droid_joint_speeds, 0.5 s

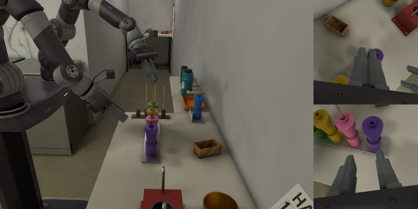R joints 13 -11 48 114 112 26 39, 453 -188 179, 65 27 -71, 38 -93 0, 34. L joints -24 33 -8 95 -142 -25 -52, 561 -101 289, 46 -49 -74, -73 -68 1, 4. Torso joints 724. Base. Camera 581 -889 519, -1 92 -39, 100 2 2

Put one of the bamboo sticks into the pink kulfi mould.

[0.00, 0.00, 0.00, 0.00, 0.00, 0.00, 0.00, 0.63, 0.00, 0.07, 0.20, 0.07, 0.63, 0.23, -0.67, 1.00, 0.000, 0.000, 0.000, 0.000]
